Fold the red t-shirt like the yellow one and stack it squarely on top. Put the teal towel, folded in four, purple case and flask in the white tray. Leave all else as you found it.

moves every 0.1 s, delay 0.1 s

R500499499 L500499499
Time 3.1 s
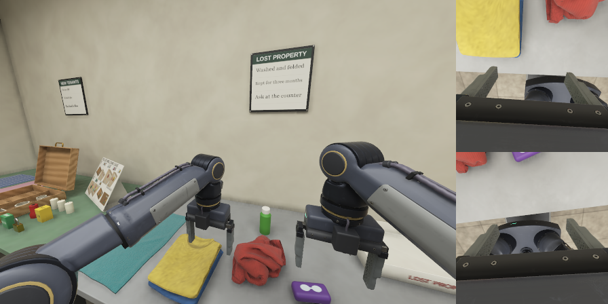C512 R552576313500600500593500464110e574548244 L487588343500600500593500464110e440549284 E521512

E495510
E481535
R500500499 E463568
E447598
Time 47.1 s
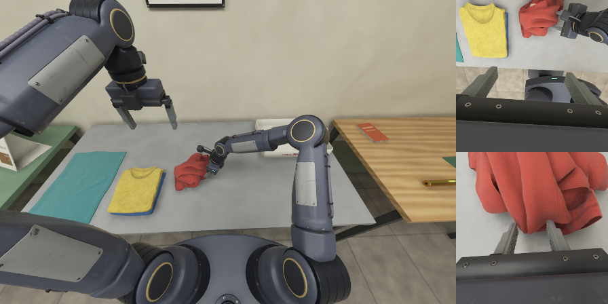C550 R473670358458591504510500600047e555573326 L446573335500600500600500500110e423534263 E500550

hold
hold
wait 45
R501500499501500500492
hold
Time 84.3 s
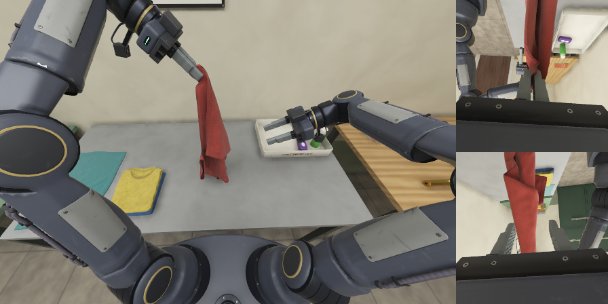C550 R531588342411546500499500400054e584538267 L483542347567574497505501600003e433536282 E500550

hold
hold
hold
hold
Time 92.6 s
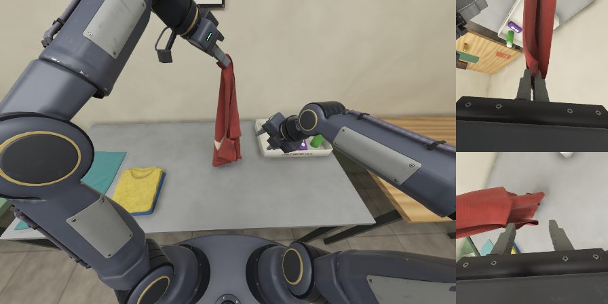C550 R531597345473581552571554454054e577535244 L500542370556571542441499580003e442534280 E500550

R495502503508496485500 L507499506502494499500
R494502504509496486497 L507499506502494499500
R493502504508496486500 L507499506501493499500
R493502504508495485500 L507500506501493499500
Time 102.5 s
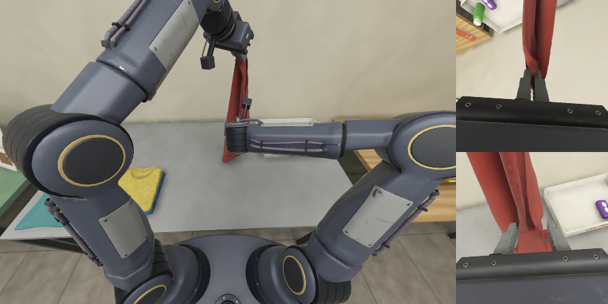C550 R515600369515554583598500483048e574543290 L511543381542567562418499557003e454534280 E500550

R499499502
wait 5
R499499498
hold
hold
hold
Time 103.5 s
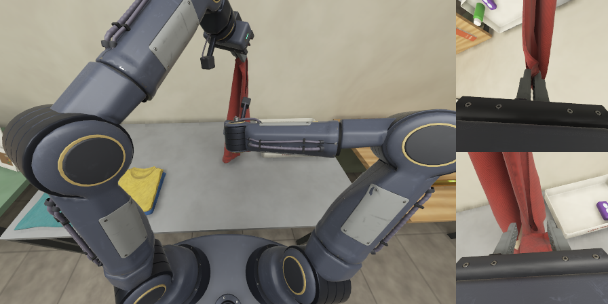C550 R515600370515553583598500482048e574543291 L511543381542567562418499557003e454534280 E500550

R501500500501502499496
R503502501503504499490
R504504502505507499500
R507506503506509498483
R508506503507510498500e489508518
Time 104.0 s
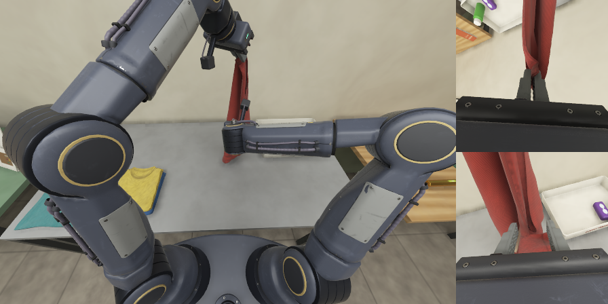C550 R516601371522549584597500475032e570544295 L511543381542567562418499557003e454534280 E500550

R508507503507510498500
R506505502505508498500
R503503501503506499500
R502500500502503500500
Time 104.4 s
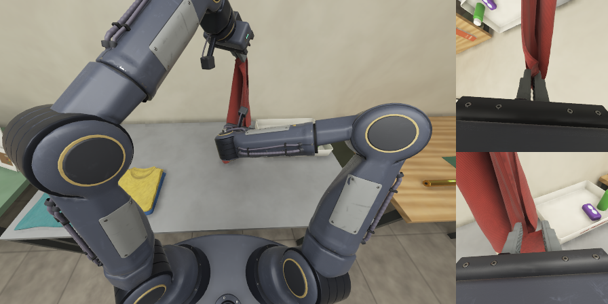C550 R519604372533541585593500463031e567547300 L511543381542567562418499557003e454534280 E500550

R501500499501501500497
hold
hold
hold
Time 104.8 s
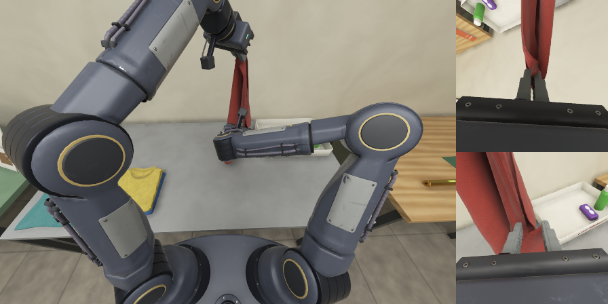C550 R520604372535540585592500462028e566547301 L511543381542567562418499557003e454534280 E500550

hold
hold
hold
hold
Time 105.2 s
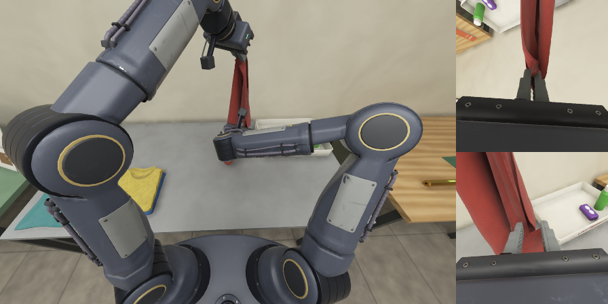C550 R520604372535540585592500462028e566547301 L511543381542567562418499557003e454534280 E500550

hold
hold
hold
hold
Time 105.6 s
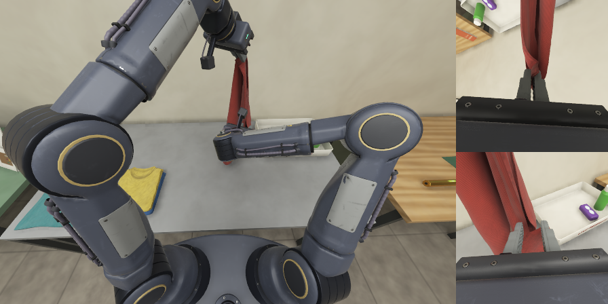C550 R520604372535540585592500462028e566547301 L511543381542567562418499557003e454534280 E500550

hold
hold
hold
hold
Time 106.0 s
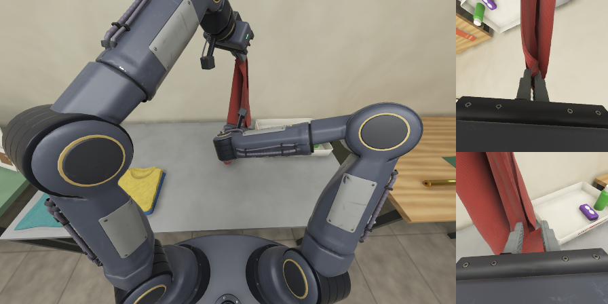C550 R520604372535540585592500462028e566547301 L511543381542567562418499557003e454534280 E500550

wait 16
R500499498500499500500
hold
R500499496499497500500
R499499494498496500500
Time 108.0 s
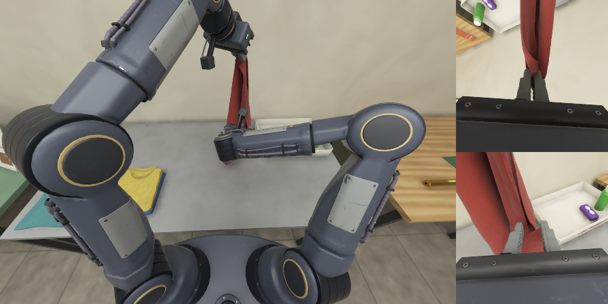C550 R520604372533541585593500464028e567546300 L511543381542567561418499557003e454534280 E500550

R500498493498495501500
R500498493498494501500
R501498492498494501500
R500498492497494501500
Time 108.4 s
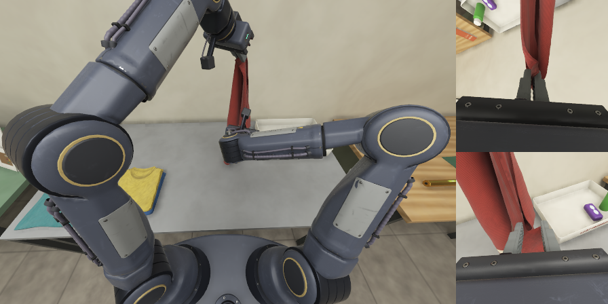C550 R520604369526544586596500471028e571544295 L511543381542567561418499557003e454534280 E500550

R500499493497495500500
R500499494498495500500
R500499496
R500499497499498501500
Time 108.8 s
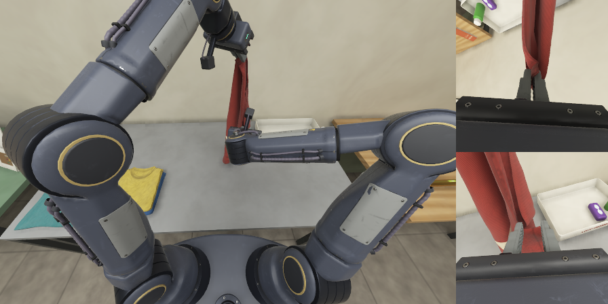C550 R520604367520547586597499478028e574543291 L511543381542567562418499557003e454534280 E500550

R500499498
hold
hold
hold
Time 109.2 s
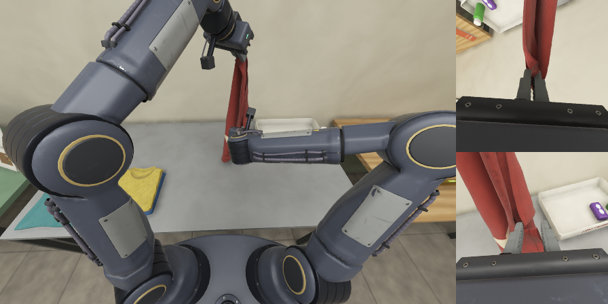C550 R520604367519547586598500479028e575543290 L511543381542567562418499557003e454534280 E500550

hold
hold
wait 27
R499500499
R499501500
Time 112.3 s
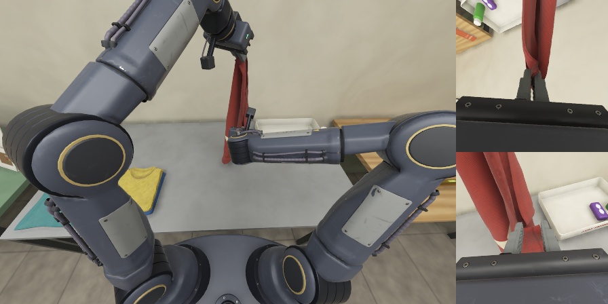C550 R520604367519547586598500479028e574543290 L511543381542567562418499557003e454534280 E500550

R499503501
R499504503
R499505505
R499505506
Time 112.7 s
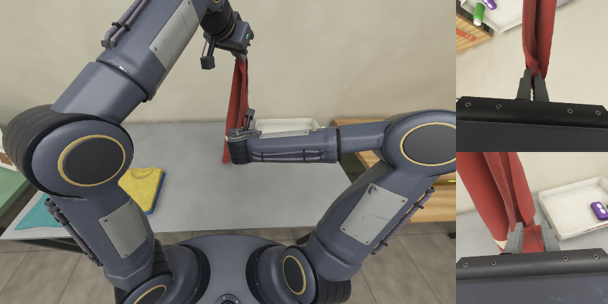C550 R520606369519547586598500479028e574544292 L511543381542567562418499557003e454534280 E500550

R500505507
R501505507
R502505508
R502504508
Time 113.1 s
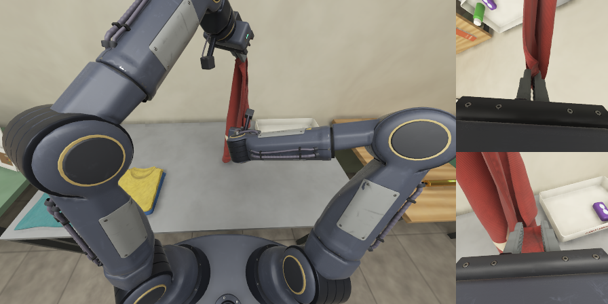C550 R520608372519548586598500479028e574545295 L511543381542567562418499557003e454534280 E500550

R502503508
R502502507
R502501505
R501500502
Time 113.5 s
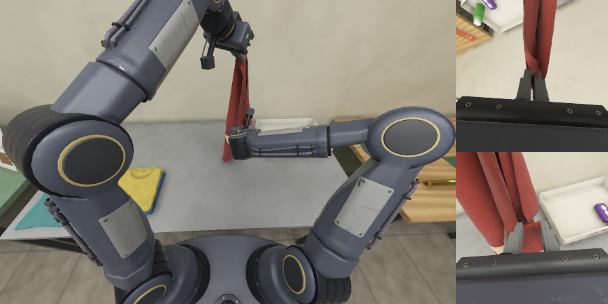C550 R521609376519548586598500479028e574546297 L511543381542567562418499557003e454534280 E500550

hold
hold
hold
hold
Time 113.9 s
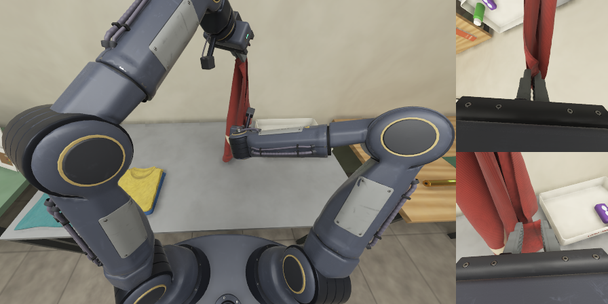C550 R521609376519547586598500479028e574546297 L511543381542567562418499557003e454534280 E500550

hold
hold
hold
hold
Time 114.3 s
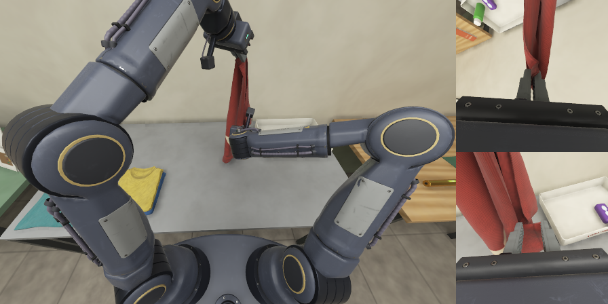C550 R521609376519547586598500479028e574546297 L511543381542567562418499557003e454534280 E500550

hold
hold
R500499498501500500500
R500498497502500499500
R499496495504501499500
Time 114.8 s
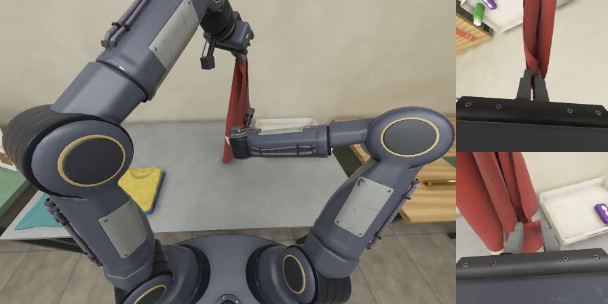C550 R521609376519547586598500479028e574546297 L511543381542567562418499557003e454534280 E500550

R498494493505501499500
R499492492505501499500
R499492493505501499500
R499492494506502499500
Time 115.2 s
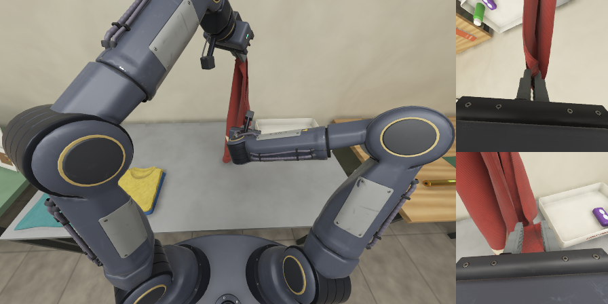C550 R521607373521541589597500477028e572545296 L511543381542567562418499557003e454534280 E500550

R499493494505502499500
R499495495504501499500
R499496497
R499498499501500499500
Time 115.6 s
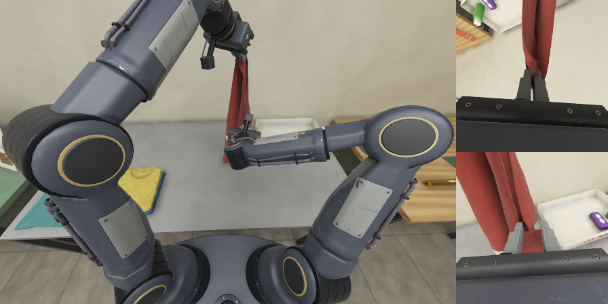C550 R520605371523534591597500476028e571545296 L511543381542567562418499557003e454534280 E500550

R500498499
hold
hold
hold
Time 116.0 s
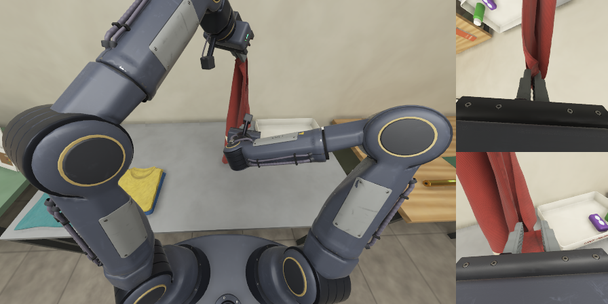C550 R520604371523534591597500476028e571545296 L511543381542567562418499557003e454534280 E500550

hold
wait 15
R500499498500499500500
R500499498500498500500
R500499497500495500500
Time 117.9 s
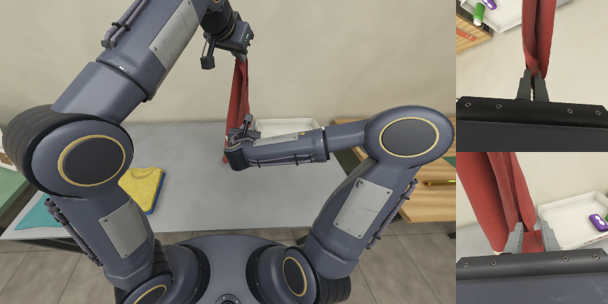C550 R521604371522534591597500477028e571545295 L511543381542567562418499557003e454534280 E500550

R500498495500493500500
R501498494500491500500
R501498494500490500500
R501498496500489500500
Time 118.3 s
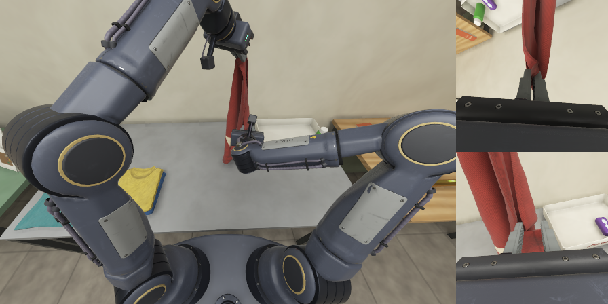C550 R521604369511534593599500489028e576543289 L511543381542567561418499557003e454534280 E500550

R500498497500489501500
R501498499500489501500
R501499499500489500503
R501499500500489500500
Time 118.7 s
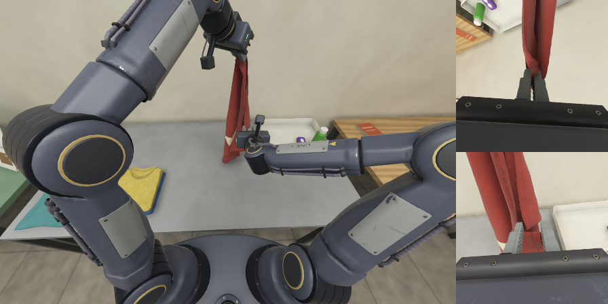C550 R521603369495534594600500505028e581541281 L511543381542567561418499557003e454534280 E500550

R501499500500489500500
R501498500500489500500
R501498501500489500500
R500499502500490500500
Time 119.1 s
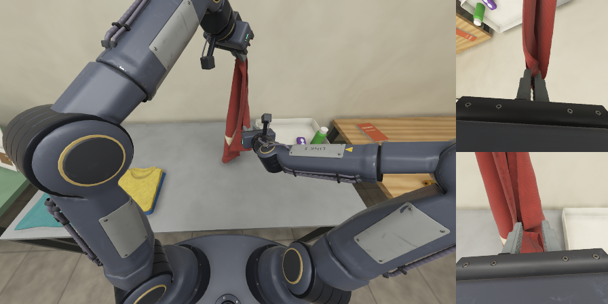C550 R522603370480534592598500521031e584540274 L511543381542567561418499557003e454534280 E500550

R500499502501492500500
R500499501500494500500
R500499500500496500500
R500499499
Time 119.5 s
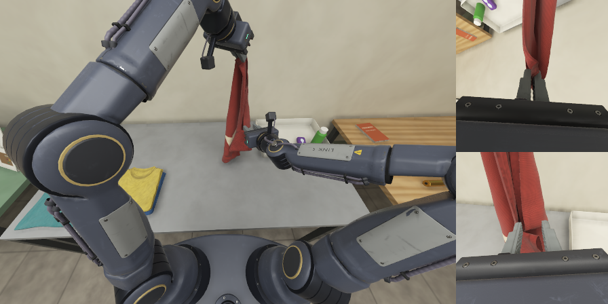C550 R522603371472534590595500530031e585540272 L511543381542567561418499557003e454534280 E500550

hold
hold
R499499500
R499500501
R498500502
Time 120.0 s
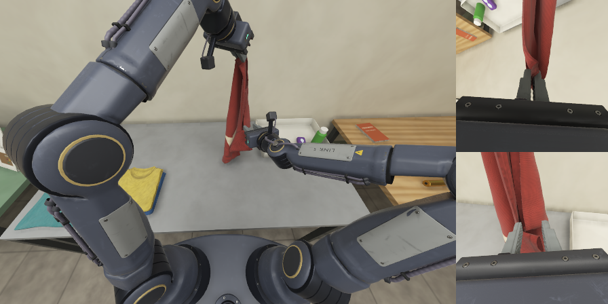C550 R522603371471534590595500530031e586540273 L511543381542567562418499557003e454534280 E500550

R497500504
R496500505
R496501506500501500500
R497501507500503500500
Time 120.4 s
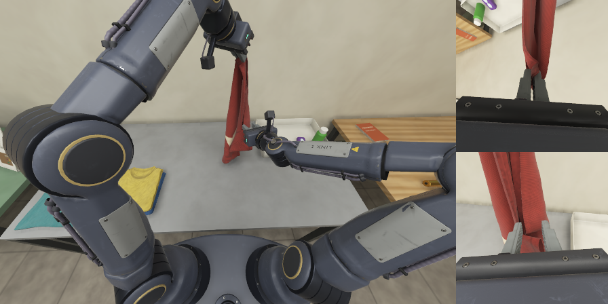C550 R521604374472534590595500530031e586541276 L511543381542567562418499557003e454534280 E500550

R497501507500504500500
R498501506500504500500
R498501506500505500500
R499501505500506500500
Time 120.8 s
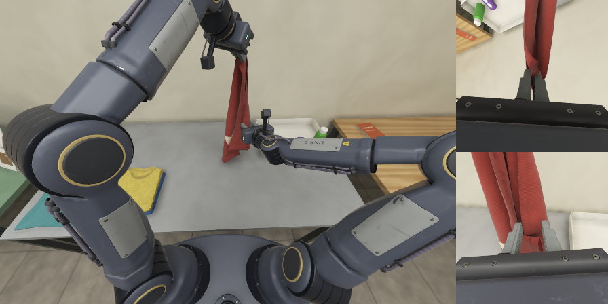C550 R520604377478534591597500524031e584543281 L511543381542567562418499557003e454534280 E500550

R499501504500507500500
R500500504501508500500
R501501503500509500500
R501501503500509500500
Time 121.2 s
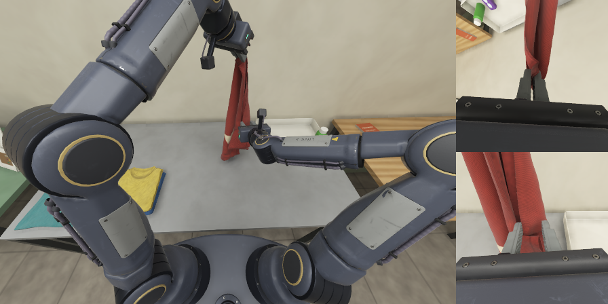C550 R520605379488534593599501513031e582544287 L511543381542567562418499557003e454534280 E500550

R500500503500509499500
R501500502500509499500
R501500501500508500500
R501500500500508500500
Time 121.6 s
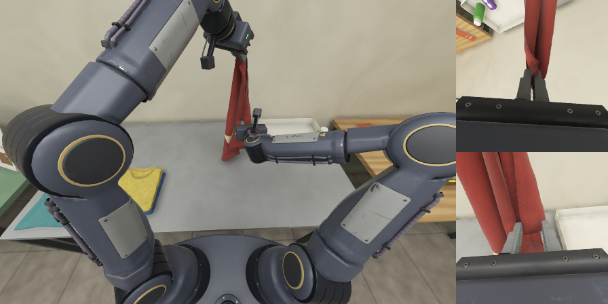C550 R521606380500534594600500500031e579545291 L511543381542567562418499557003e454534280 E500550

R501500500500507500500
R500500500500505500500
R500499499
R500499499500501500500
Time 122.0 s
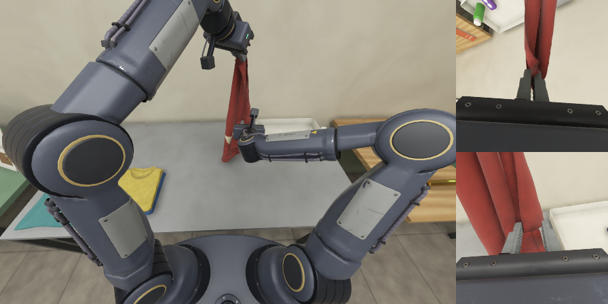C550 R521606381507534594600500493031e576546294 L511543381542567562418499557003e454534280 E500550

hold
hold
hold
hold
hold
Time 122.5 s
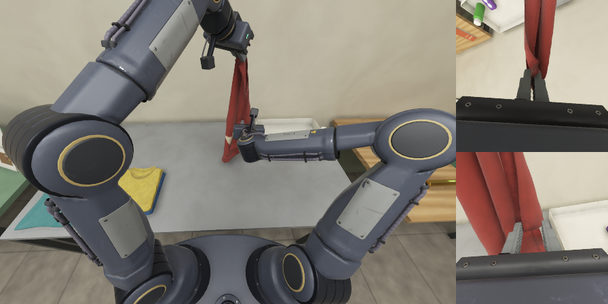C550 R521606381507535594600500492031e576546294 L511543381542567562418499557003e454534280 E500550

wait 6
R501498495 L499499499
R502496490499499500505 L498499499501500502500
R504494482497497500500 L496499498502502504500
R506491476496496500510 L494499497503503506500
R508490472494495500500 L491500497503503508500
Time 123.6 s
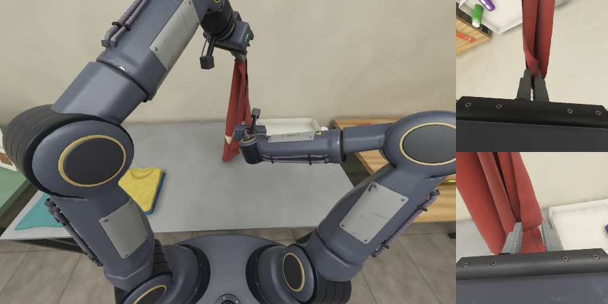C550 R522604376505537593600500495041e579542285 L510543381540567562419495558003e454534280 E500550

R507490470493494500503 L490500496503504509500
R505492474494494500500 L489499496503505510500
R502494479494494500500 L488499496503505511500
R501497485494494500500 L487500496502506513500
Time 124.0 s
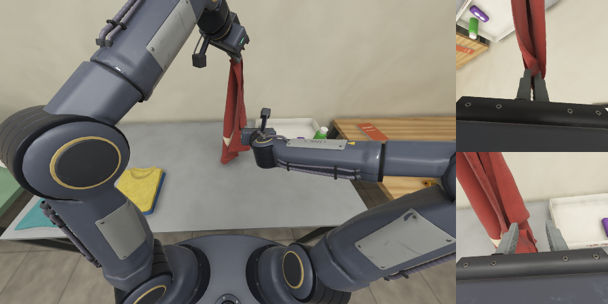C550 R525601365497545589600500503044e580537268 L506543380535570563424482563003e453534279 E500550

R499497488496495500500 L486501495501508514500
R499498489497495499500 L484502495501508515500
R498498490497495499500 L483502494501508516500
R499498491497495499500 L483501493500508516500
